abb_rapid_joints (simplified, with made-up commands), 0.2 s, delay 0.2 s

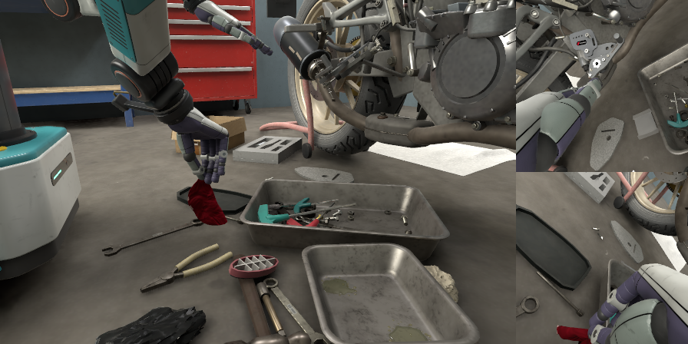R joints 49 35 -99 93 -24 -44 76, 372 -60 133, 4 -8 -100, 79 61 -2, 0, tips 17 50 121, 21 59 122, 5 48 123, -13 48 120, -28 50 106. L joints 18 34 -28 127 8 -66 28, 480 140 342, 0 0 -100, -97 25 0, 27, tips 55 -104 74, 27 -141 91, 5 -150 97, -17 -141 93, -40 -120 81. Torso joints 14. Camera 282 -639 320, 31 90 -30, 94 -33 -2
T_ROB_R: MoveAbsJ [49.4,35.1,-98.9,92.7,-24.5,-43.6,76.3], v10, fine, tool0;
T_ROB_R: g_MoveTo 0.0;
T_ROB_R: Set_thumb [17.0,49.7,120.9];
T_ROB_R: Set_index [21.3,59.2,121.9];
T_ROB_R: Set_middle [4.6,47.8,123.2];
T_ROB_R: Set_ring [-12.6,48.2,119.9];
T_ROB_R: Set_little [-27.9,49.9,106.2];
T_ROB_L: MoveAbsJ [17.8,34.4,-27.8,126.7,7.8,-66.0,28.4], v10, fine, tool0;
T_ROB_L: g_MoveTo 26.5;
T_ROB_L: Set_thumb [55.3,-104.0,74.1];
T_ROB_L: Set_index [26.8,-141.2,91.1];
T_ROB_L: Set_middle [4.7,-149.8,97.1];
T_ROB_L: Set_ring [-17.5,-141.0,92.7];
T_ROB_L: Set_little [-39.7,-120.2,80.9];
Set_torso [14.2];

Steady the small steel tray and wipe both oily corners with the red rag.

T_ROB_R: Set_thumb [17.5,64.5,112.2];
T_ROB_R: Set_index [20.7,52.9,120.6];
T_ROB_R: Set_middle [5.1,41.6,120.3];
T_ROB_R: Set_ring [-12.6,48.5,119.8];
T_ROB_R: Set_little [-27.9,50.4,106.7];
T_ROB_L: Set_thumb [55.3,-104.0,74.0];
T_ROB_L: Set_index [26.8,-141.1,90.8];
T_ROB_L: Set_middle [4.8,-149.7,96.5];
T_ROB_L: Set_ring [-17.3,-140.9,93.0];
T_ROB_L: Set_little [-39.7,-120.3,80.8];
